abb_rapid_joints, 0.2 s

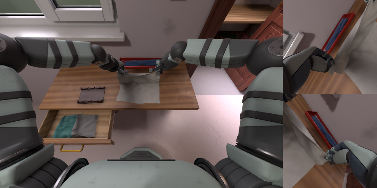R joints 119 22 55 96 48 8 -25, 584 -100 930, -1 1 -100, 99 14 -1, 0, tips 13 40 103, 20 44 106, 2 38 104, -10 38 102. L joints 125 22 44 99 37 7 -26, 582 119 922, 0 0 -100, -98 19 0, 0, tips 13 -40 101, 16 -50 105, 3 -47 104, -11 -45 102. Torso joints 691. Base. Head 0 57. Camera 125 0 1410, 54 0 -84, 0 -100 0
T_ROB_R: MoveAbsJ [119.4,22.3,54.7,95.7,47.7,8.3,-24.9], vmax, fine, tool0;
T_ROB_R: g_MoveTo 0.0;
T_ROB_R: Set_thumb [13.4,40.3,103.4];
T_ROB_R: Set_index [19.8,44.2,106.2];
T_ROB_R: Set_middle [2.3,38.2,104.4];
T_ROB_R: Set_ring [-10.5,38.0,102.3];
T_ROB_L: MoveAbsJ [124.6,22.2,43.6,98.9,36.8,6.6,-25.8], vmax, fine, tool0;
T_ROB_L: g_MoveTo 0.0;
T_ROB_L: Set_thumb [13.4,-39.7,101.4];
T_ROB_L: Set_index [16.3,-50.4,104.9];
T_ROB_L: Set_middle [2.9,-46.9,104.0];
T_ROB_L: Set_ring [-10.7,-44.7,102.3];
Set_torso [690.7];
Set_base [0.0,0.0,0.0];
Set_head [0.0,57.1];

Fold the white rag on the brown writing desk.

T_ROB_R: MoveAbsJ [120.3,23.5,54.7,101.6,48.7,11.3,-21.6], vmax, fine, tool0;
T_ROB_R: Set_thumb [16.4,64.2,90.2];
T_ROB_R: Set_index [15.3,23.8,96.4];
T_ROB_R: Set_middle [4.4,31.7,100.6];
T_ROB_L: MoveAbsJ [125.2,23.5,43.1,103.5,37.0,9.9,-24.2], vmax, fine, tool0;
T_ROB_L: Set_thumb [16.2,-57.0,92.2];
T_ROB_L: Set_index [16.5,-35.1,98.7];
T_ROB_L: Set_middle [3.5,-42.5,101.7];
Set_base [0.0,0.2,0.0];
